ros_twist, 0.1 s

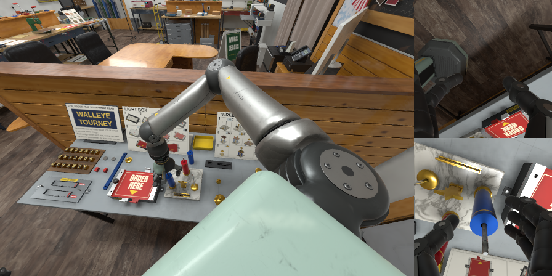R 476 -100 139, -1 2 -100, 40 92 2, 67, tips 0 -43 145, 23 38 147, 0 42 147, -23 38 147. L 421 423 223, 0 0 -100, 100 4 0, 56, tips 0 37 145, 23 -95 136, 0 -36 147, -23 -95 136. Base. Camera 116 -48 782, 51 -42 -75, -63 -77 0

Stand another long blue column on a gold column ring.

right_twist: {linear: {x: 0.007, y: 0.001, z: 0.022}, angular: {x: 0.00, y: 0.00, z: 0.00}}
right_gripper: {position: 0.062}
right_thumb: {thumb_x: 0.000, thumb_y: 0.000, thumb_z: 0.000}
right_index: {index_x: 0.000, index_y: 0.000, index_z: 0.000}
right_middle: {middle_x: 0.000, middle_y: -0.013, middle_z: 0.000}
right_ring: {ring_x: 0.000, ring_y: 0.000, ring_z: 0.000}
left_twist: {linear: {x: 0.000, y: 0.000, z: 0.000}, angular: {x: 0.00, y: 0.00, z: 0.00}}
left_gripper: {position: 0.056}
left_thumb: {thumb_x: 0.000, thumb_y: 0.000, thumb_z: 0.000}
left_index: {index_x: 0.000, index_y: 0.000, index_z: 0.000}
left_middle: {middle_x: 0.000, middle_y: 0.000, middle_z: 0.000}
left_ring: {ring_x: 0.000, ring_y: 0.000, ring_z: 0.000}
cmd_vel: {linear: {x: 0.000, y: 0.000}, angular: {z: 0.00}}
